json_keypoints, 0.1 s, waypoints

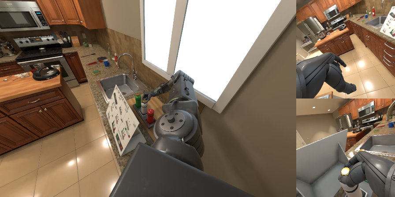R 356 -565 1087, 15 84 -53, 98 -18 0, 5, tips 14 24 104, 14 45 104, 5 37 59, -8 34 53, -18 33 48. L 426 346 1253, -9 -24 -97, -94 34 0, 37, tips 12 -5 104, 13 -73 106, 5 -37 62, -9 -34 55, -18 -33 50. Base. Head -65 42. Camera 88 -76 1621, 32 -68 -67, -91 -42 0
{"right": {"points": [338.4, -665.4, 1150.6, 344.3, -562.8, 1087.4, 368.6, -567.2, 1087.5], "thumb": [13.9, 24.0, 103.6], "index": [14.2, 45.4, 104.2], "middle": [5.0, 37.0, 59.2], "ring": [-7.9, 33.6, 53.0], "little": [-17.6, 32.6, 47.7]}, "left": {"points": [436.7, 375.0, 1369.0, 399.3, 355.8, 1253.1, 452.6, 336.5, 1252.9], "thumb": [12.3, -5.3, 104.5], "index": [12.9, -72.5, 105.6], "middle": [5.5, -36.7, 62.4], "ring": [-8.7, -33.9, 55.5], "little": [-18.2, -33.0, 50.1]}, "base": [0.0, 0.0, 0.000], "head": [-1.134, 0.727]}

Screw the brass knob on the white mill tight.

{"right": {"points": [331.6, -662.6, 1148.9, 346.9, -561.2, 1085.7, 366.3, -566.1, 1085.7], "thumb": [14.9, 47.9, 94.6], "index": [17.9, 25.0, 92.9], "middle": [5.1, 36.7, 57.2], "ring": [-8.0, 33.6, 52.7], "little": [-17.2, 33.2, 45.7]}, "left": {"points": [436.7, 375.1, 1369.0, 398.8, 356.0, 1253.1, 452.9, 336.4, 1253.0], "thumb": [12.2, -4.6, 104.5], "index": [12.9, -73.2, 105.6], "middle": [4.7, -36.2, 62.2], "ring": [-8.7, -34.0, 55.6], "little": [-18.0, -33.1, 50.1]}, "base": [0.0, -0.1, 0.001], "head": [-1.127, 0.727]}
